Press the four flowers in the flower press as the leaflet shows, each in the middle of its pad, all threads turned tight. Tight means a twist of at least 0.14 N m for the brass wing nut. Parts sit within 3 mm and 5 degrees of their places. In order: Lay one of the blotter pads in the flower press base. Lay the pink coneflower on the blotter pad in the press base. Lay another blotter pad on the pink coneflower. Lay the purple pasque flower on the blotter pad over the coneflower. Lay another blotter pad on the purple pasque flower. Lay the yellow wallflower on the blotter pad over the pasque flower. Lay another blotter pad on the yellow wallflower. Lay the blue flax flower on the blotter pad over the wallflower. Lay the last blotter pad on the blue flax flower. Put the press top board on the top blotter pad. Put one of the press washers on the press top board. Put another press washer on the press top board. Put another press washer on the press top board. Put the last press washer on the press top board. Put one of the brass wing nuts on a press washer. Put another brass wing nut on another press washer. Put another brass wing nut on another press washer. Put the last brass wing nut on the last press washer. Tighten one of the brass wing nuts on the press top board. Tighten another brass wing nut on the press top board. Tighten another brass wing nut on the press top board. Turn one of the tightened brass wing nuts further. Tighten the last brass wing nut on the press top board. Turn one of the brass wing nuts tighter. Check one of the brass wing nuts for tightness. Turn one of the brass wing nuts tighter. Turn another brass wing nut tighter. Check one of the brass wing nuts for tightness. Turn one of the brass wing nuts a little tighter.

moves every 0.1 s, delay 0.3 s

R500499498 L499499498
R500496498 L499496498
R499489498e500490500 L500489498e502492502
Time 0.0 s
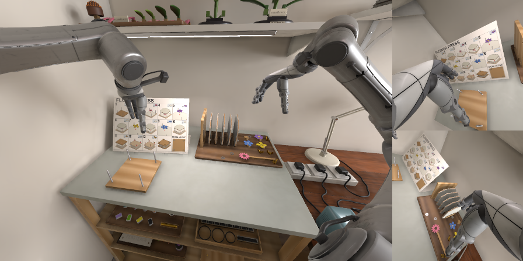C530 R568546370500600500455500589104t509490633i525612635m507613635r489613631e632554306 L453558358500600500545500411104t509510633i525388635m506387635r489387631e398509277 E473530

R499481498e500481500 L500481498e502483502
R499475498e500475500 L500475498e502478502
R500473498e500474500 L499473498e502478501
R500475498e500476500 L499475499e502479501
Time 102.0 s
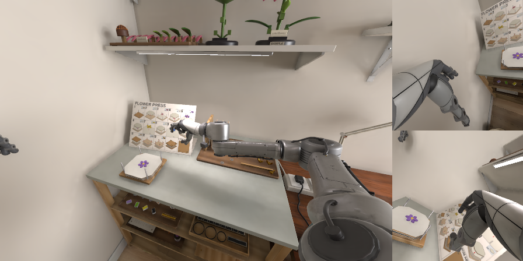C530 R477597393444577531433436537037t513514627i516588628m507547580r489543571e603577335 L372564312500600500545500411104t509510633i525388635m506387635r489387631e354522208 E473530

Rt497484507i505519507m499530547
Rt496480503i508518503m500557547
Rt498486500i506508500m501554529
Ri504505499m502538508
Rt499496500m501517501
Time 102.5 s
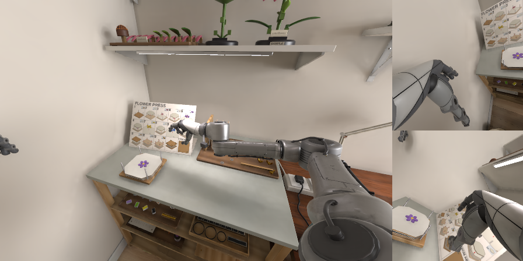C530 R477597393444577531433436537055t511505633i519601635m505552606r489543571e603577335 L372564312500600500545500411104t509510633i525388635m506387635r489387631e354522208 E473530

hold
Rm500503500
R501498499t500502501i501498501m500498500
R505496500501499500500t501506501i500495501m500494500
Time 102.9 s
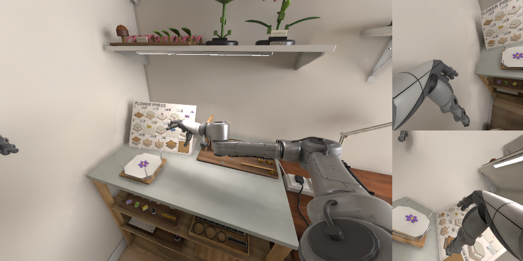C530 R477597393444577531433436537104t509491633i525612635m507610635r489543571e603577335 L372564312500600500545500411104t509510633i525388635m506387635r489387631e354522208 E473530

R511492501t501508501i500491501m500491500
R520486503502498499500t502510500i500490500m500490500
R528481506503498498500t502510500i500490500m500489500
R537478509504497497500t502510500i500491499m500489500
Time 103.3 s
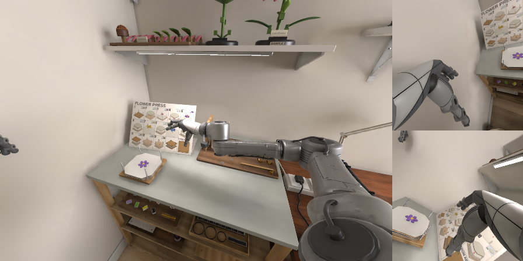C530 R477596393443576531432436536102t509492634i526610636m507610636r489543571e604576335 L372564312500600500545500411104t509510633i525388635m506387635r489387631e354522208 E473530

R543477511504497497500t502510500i500490500m500489500
R546477513504497497500t502511500i500490500m500489500
R547479515504498496500t502511500i500490500m500489500
R547481516504499495500t502510500i500489500m500489500
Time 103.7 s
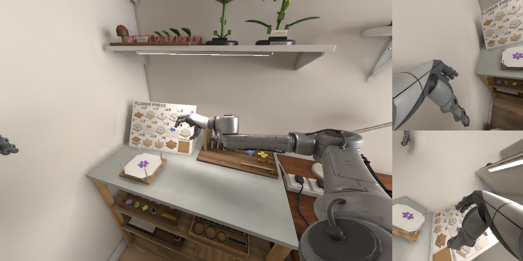C530 R488589396444577532430436531076t511505634i525597636m507597636r489543571e611565331 L372564312500600500545500411104t509510633i525388635m506387635r489387631e354522208 E473530

R548485517503499495500t502510500i500489500m500489500
R547489518502499495500t501509500i500489500m500489500e506477489
R548491520501500495500t501509501i500489500m500489500e504485492
R547496521501501494500t501509501i500494500m500494500
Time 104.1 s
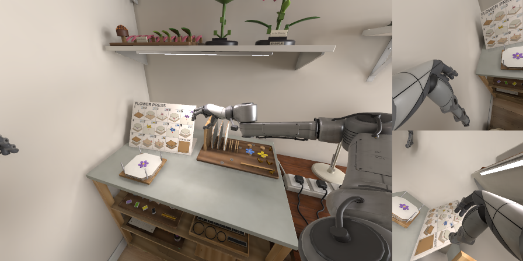C530 R508581403448578535425438525050t513517634i525584636m507583636r489543571e619548323 L372564312500600500545500411104t509510633i525388635m506387635r489387631e354522208 E473530

R545501522500501494500t501508500i500494500m500495500
R541508523500502493500t501504500i500496500
R537514524500502493500t500503499i500498499m500498499
R529521523499502493500t501506499i500497499m500496499r500500498
